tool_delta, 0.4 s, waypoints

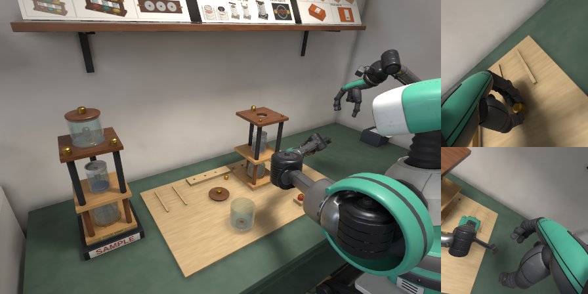R 496 310 924, 0 100 0, -38 0 92, 64, tips 15 7 125, 24 86 125, 7 87 125, -10 40 66, -22 39 59. L 356 629 1012, -3 100 5, 53 6 -84, 14, tips 15 -32 124, 24 -61 126, 7 -62 125, -10 -40 66, -21 -39 59. Base. Camera 660, 1 46 89, 100 -2 0

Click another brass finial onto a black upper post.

R500500500500500500499t500500500i500500500m500500500r500500500l500500499 L495506492500500500486t503468486i496515494m499514493r500500497l501500497 B500500500
